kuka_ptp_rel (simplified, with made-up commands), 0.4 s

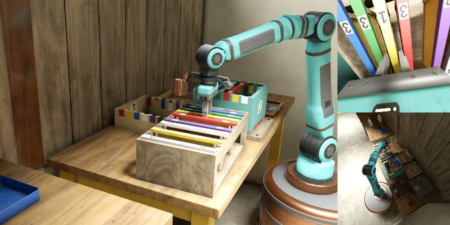R joints -33 9 96 0 75 52, 630 370 155, 0 0 -100, 32 95 0, 27. Camera 673 1708 609, 7 -94 -32, -100 -9 3

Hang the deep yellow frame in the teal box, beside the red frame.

PTP_REL {A1 -0.04, A2 0.02, A3 -0.06, A4 -0.02, A5 0.14, A6 0.04}
GRIP(0.4)
